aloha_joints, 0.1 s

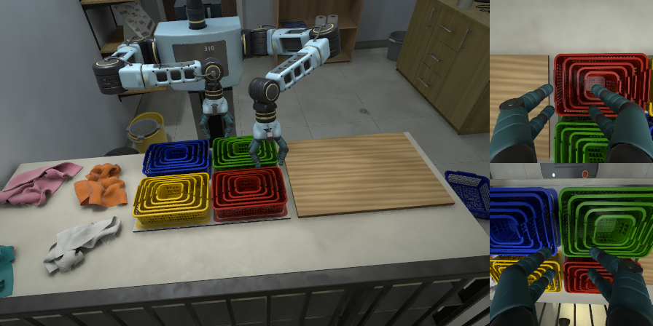R joints 99 10 -91 107 89 -91 7, 376 43 176, 18 -4 -98, 0 100 -4, 52, tips 19 -35 132, 19 33 132, -19 33 132, -19 -33 132. L joints 112 47 -112 104 -91 74 -35, 534 205 175, 28 3 -96, -1 -100 -4, 54, tips 19 36 131, 19 -34 132, -19 -34 132, -19 34 132. Torso joints 670. Base. Camera 1191 114 806, -72 2 -70, 7 100 -5
[1.954, 0.825, -1.947, 1.808, -1.594, 1.289, -0.610, 0.48, 0.019, 0.036, 0.131, 0.019, -0.034, 0.132, -0.019, -0.034, 0.132, -0.019, 0.034, 0.132, 1.734, 0.170, -1.592, 1.867, 1.549, -1.590, 0.118, 0.47, 0.019, -0.035, 0.132, 0.019, 0.033, 0.132, -0.019, 0.033, 0.132, -0.019, -0.033, 0.132, 0.670, 0.000, 0.000, 0.000]

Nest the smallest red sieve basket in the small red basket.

[2.099, 1.077, -1.943, 2.097, -1.631, 1.347, -0.568, 1.00, 0.019, 0.066, 0.131, 0.019, -0.066, 0.132, -0.019, -0.066, 0.132, -0.019, 0.066, 0.131, 1.775, 0.396, -1.501, 2.009, 1.668, -1.663, 0.044, 0.97, 0.019, -0.064, 0.131, 0.019, 0.063, 0.132, -0.019, 0.063, 0.131, -0.019, -0.063, 0.131, 0.671, 0.000, 0.000, 0.000]
